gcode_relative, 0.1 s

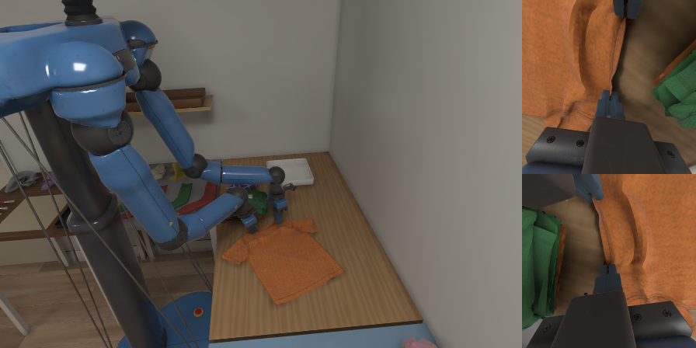R 390 127 27, 22 21 -95, 32 -94 -14, 2. L 507 169 25, 2 -5 -100, -31 95 -5, 2. Camera 326 -835 895, 10 84 -53, 99 -14 -5

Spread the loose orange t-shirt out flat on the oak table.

T1 G91 G1 X0.2 Y3.2 Z-0.3 A0.0 B0.0 C0.0 S0.0
T2 G91 G1 X0.1 Y2.9 Z0.2 A0.0 B0.0 C0.0 S0.0
